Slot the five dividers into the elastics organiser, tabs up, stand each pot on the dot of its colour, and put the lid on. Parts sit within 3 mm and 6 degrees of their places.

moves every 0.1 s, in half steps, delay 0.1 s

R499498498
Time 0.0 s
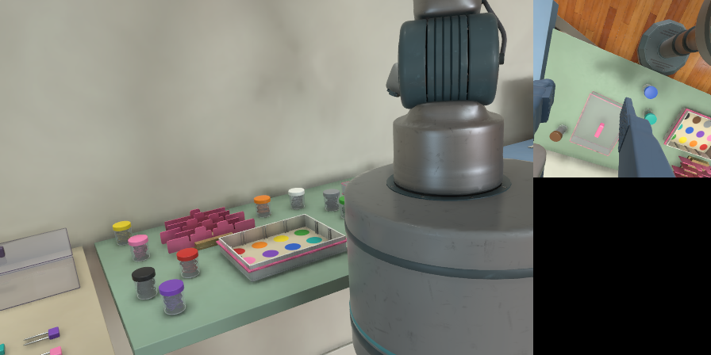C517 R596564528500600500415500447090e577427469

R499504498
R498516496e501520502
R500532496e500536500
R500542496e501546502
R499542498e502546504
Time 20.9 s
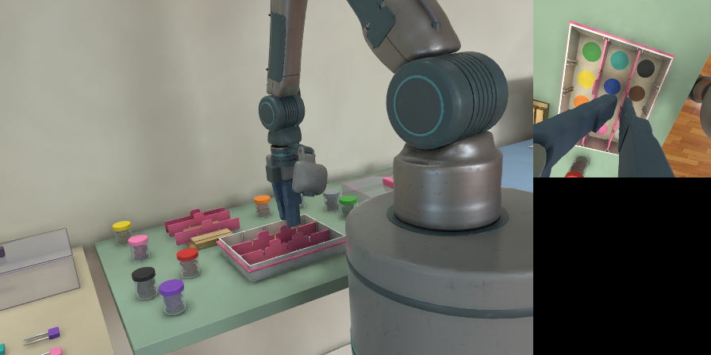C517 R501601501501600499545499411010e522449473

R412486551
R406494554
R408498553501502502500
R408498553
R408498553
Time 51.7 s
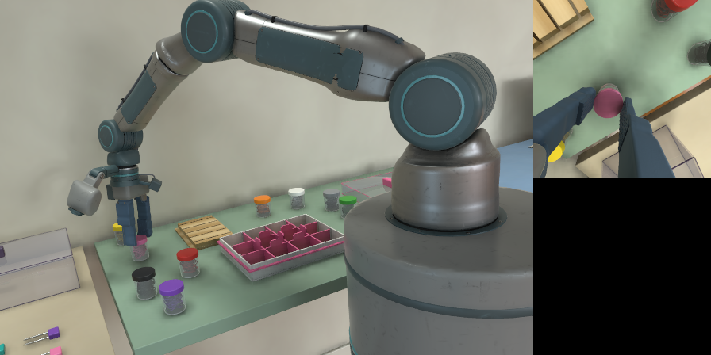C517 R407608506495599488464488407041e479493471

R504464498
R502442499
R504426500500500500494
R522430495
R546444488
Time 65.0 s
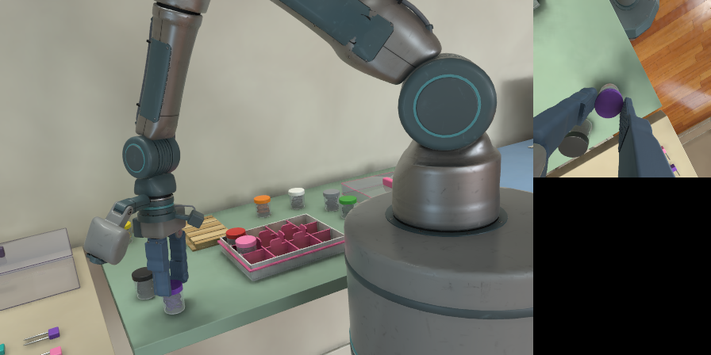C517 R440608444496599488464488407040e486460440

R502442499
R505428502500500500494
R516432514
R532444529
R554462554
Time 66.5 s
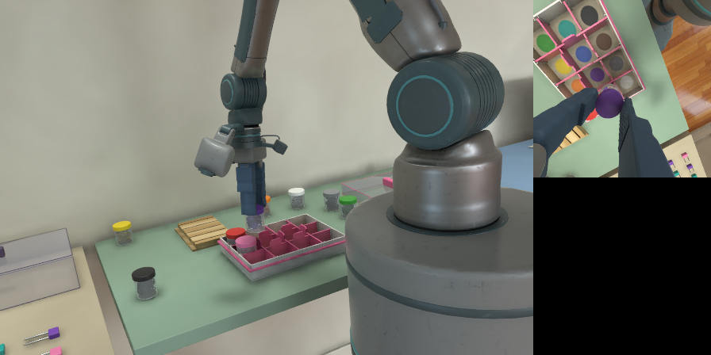C517 R481589490495599488467487406039e519443461

R529508526
R512506510
R504506503
hold
hold
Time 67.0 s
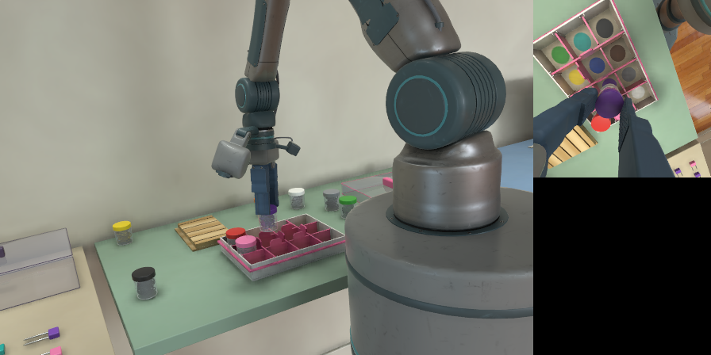C517 R487592496496599489468488406039e521445467

hold
R502522499
R502546499
R500560500
R500556500500500500500
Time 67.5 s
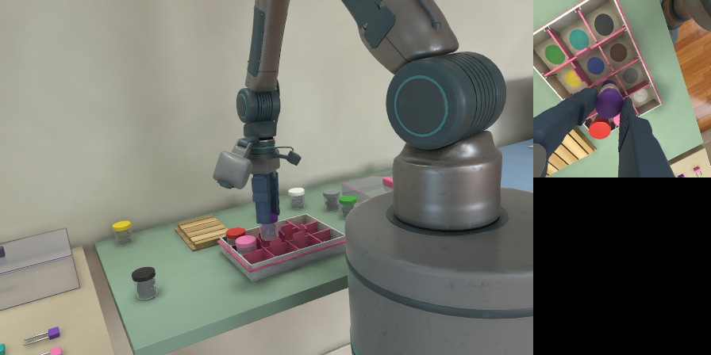C517 R487599496496599488468488406039e518449470

R502540499
R502520499
hold
hold
R501500497500500500514
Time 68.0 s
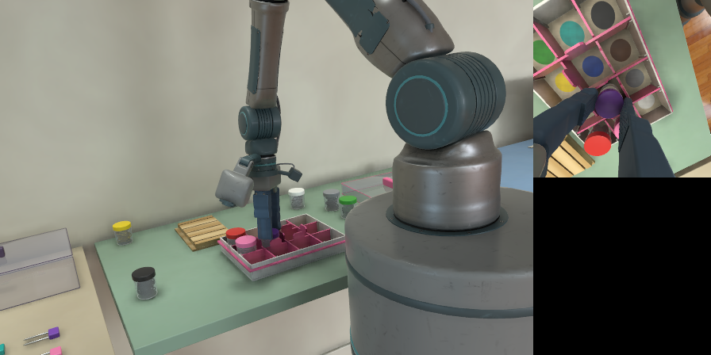C517 R487607496496599489468488406039e514455475

hold
hold
hold
R502496499
R501484497
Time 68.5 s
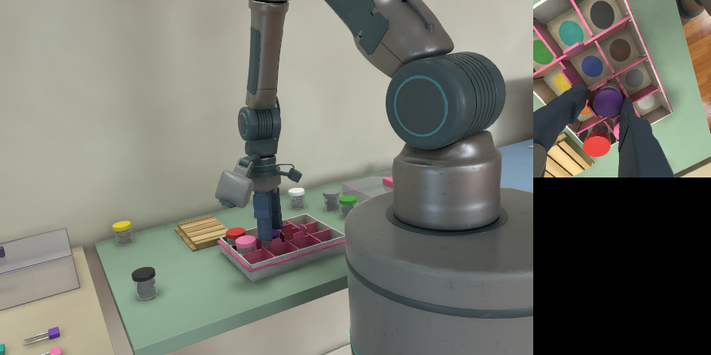C517 R487607496496599489468488406053e514455475

R500472496
R500452496
R503442496
R502458499
hold
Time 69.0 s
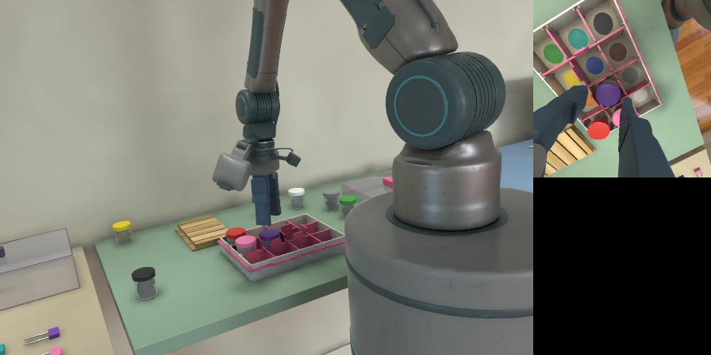C517 R486597495496599489468488406053e518449470

hold
hold
B500501500
B501510500
B502524500
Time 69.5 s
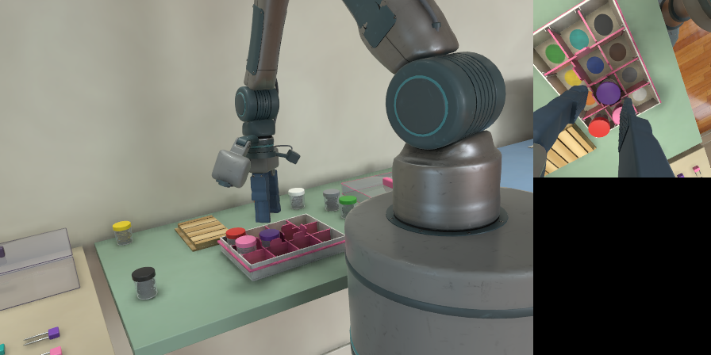C517 R486596495496599489468488406053e518448469

B503537500
B504542500
B504537500
B502524500
hold
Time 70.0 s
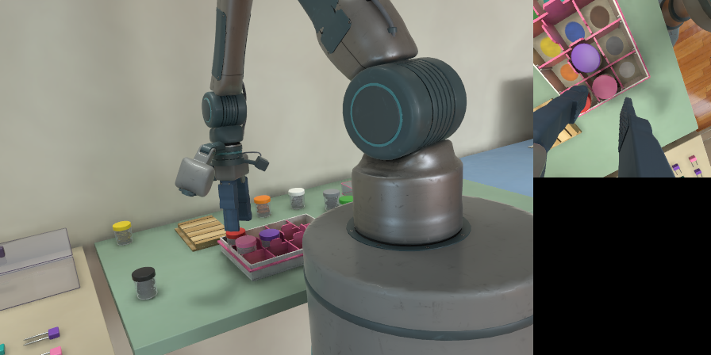C517 R468597486496599489468488406053e502448461

hold
hold
hold
hold
R501498497
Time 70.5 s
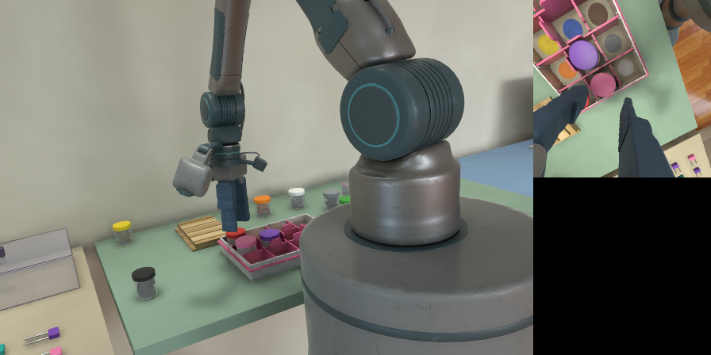C517 R469596486496599489468488406053e500448460

hold
hold
R521498503
R544500507
R576500513
R600502517500502500500
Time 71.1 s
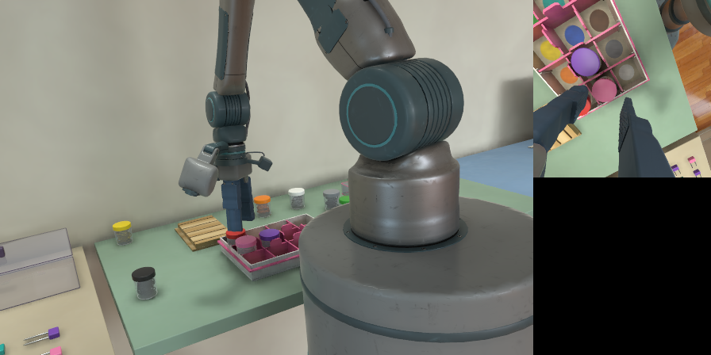C517 R473597487496599489468488406053e503447461

R613504519
R614504521
R614502521
R613502519501502497500
R615504519
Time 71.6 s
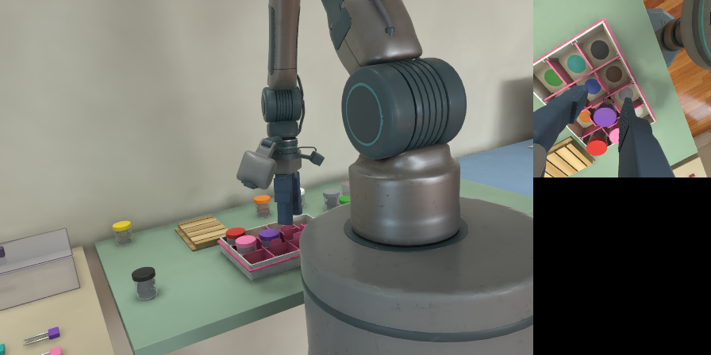C517 R501598493495599489467487406053e519446468

R613504519
R613504519499502498500
R613504519
R613504519
R613504519
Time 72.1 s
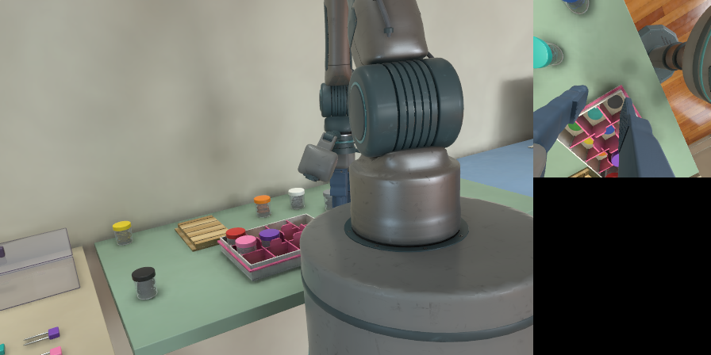C517 R532599500494599488466487407053e539446473

R613506519501502497500
R611506520
R603504518
R591504517
R564504512
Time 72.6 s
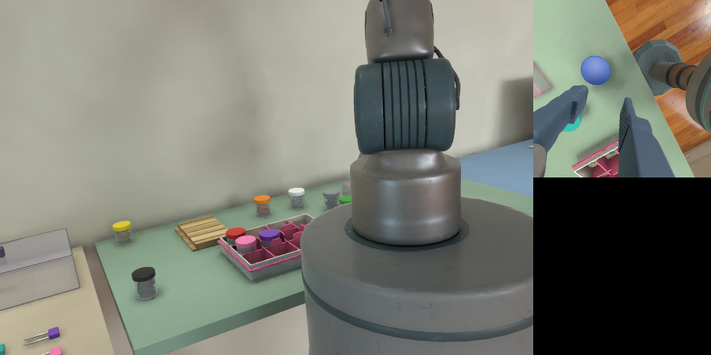C517 R562601506494599488465487407053e558450475

R537502506501502497500
R514502502
R503502501
R499502498
hold
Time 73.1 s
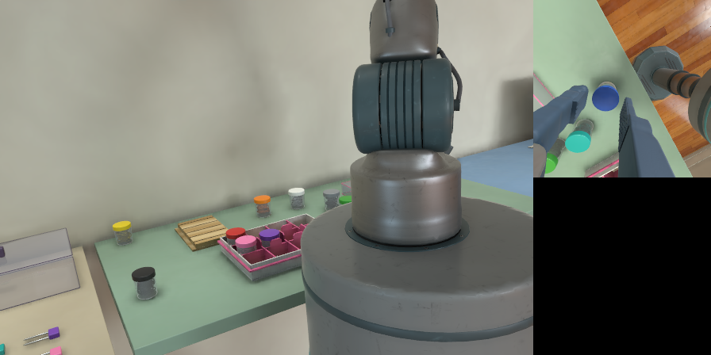C517 R571602508495599489464488408053e563452476

hold
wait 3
R496498497
hold
hold
hold
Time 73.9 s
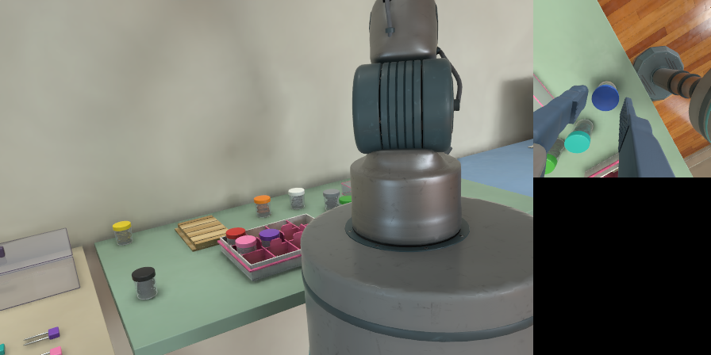C517 R571603508495599489464488407053e563452477

R497508499
R496520500
R497524504
R500520504
R501510502
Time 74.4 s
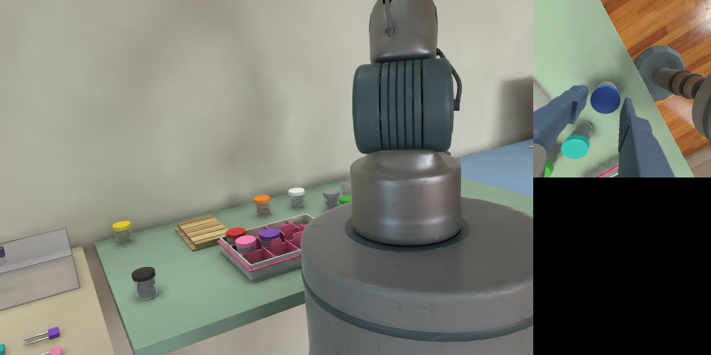C517 R570607508495599489464488408053e563455479

hold
hold
R498496496500500500482
hold
hold
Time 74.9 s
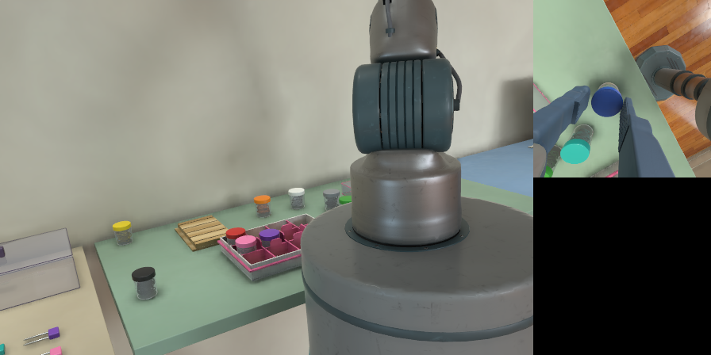C517 R570608509495599489464488408044e564456481

R501498497
R501496497
R499482498
R499464498
R499444498500500500494
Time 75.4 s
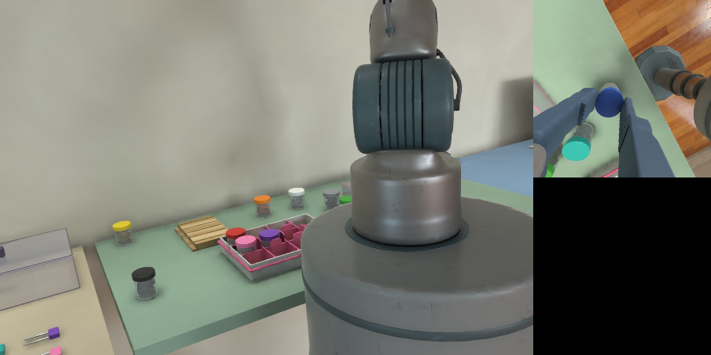C517 R570606509495599488464487408039e564455480

R496428497
R480430496
R457442495500498500500
R423462494
R394476490500498500500
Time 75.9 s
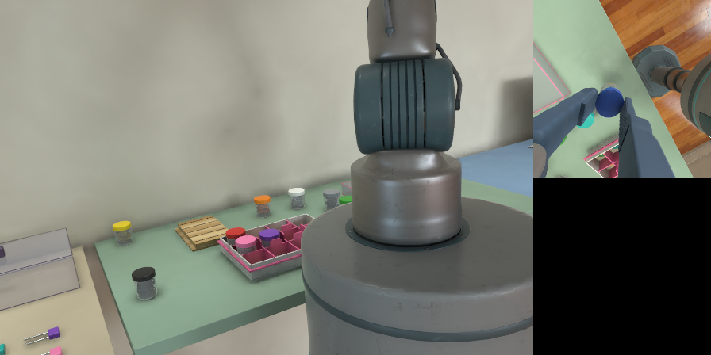C517 R564590508496599489465488407039e558445469

R381488490
R377496488501498502500
R380498489
R380498489499498503500
R380498489
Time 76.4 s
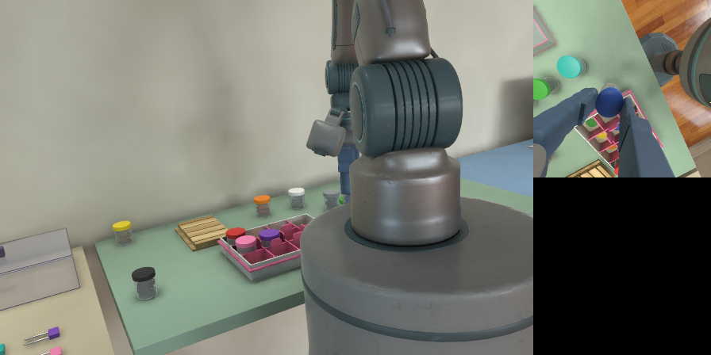C517 R532588505497599489466488407039e540441466

R381502490501498502500
R390508490502498504500
R403516490
R432514494499498503500
R460510496
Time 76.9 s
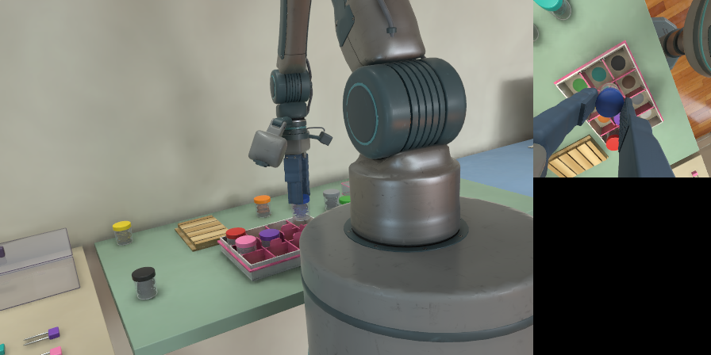C517 R503590502497599489468488406039e523443465

R483506497
R496504500
hold
R502500499
hold
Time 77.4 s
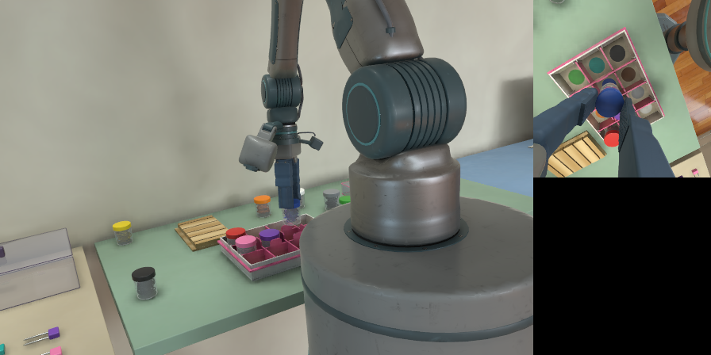C517 R500592502496599488468487406039e520445467

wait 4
R501498497
hold
hold
hold
R498522501
R496546502
R496560502503498501500
R499556498503498501500
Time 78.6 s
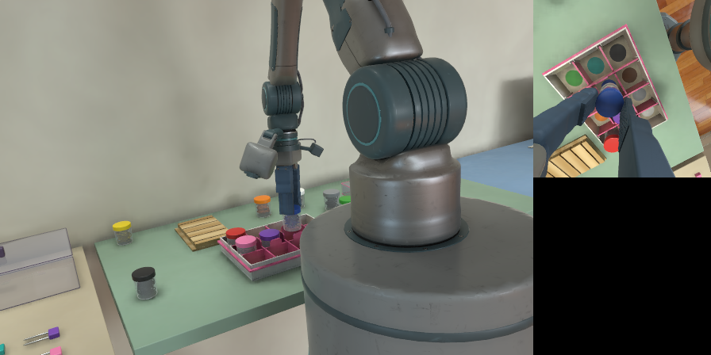C517 R499597503496599488468487406039e518448471

R501540497
R501520497
R501506497
hold
hold
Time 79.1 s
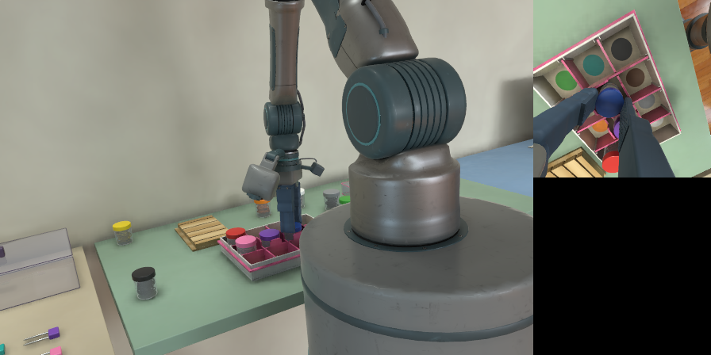C517 R499607503496599489469489406039e516454477

R501500497498500501514
hold
hold
hold
R499492498
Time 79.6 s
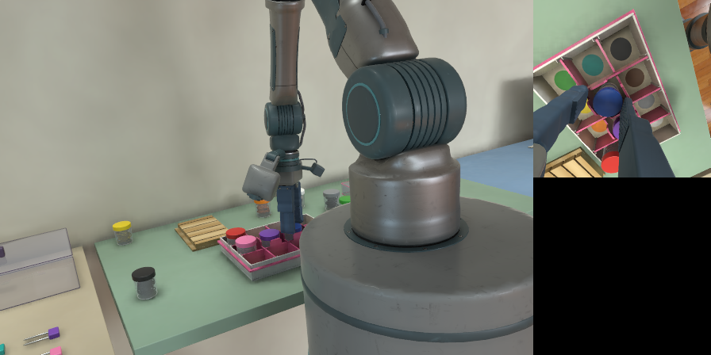C517 R499607503496599489469488406053e516454477

R498480496
R496468504
R490462525499502498500
R480468559
R472480595500502500500
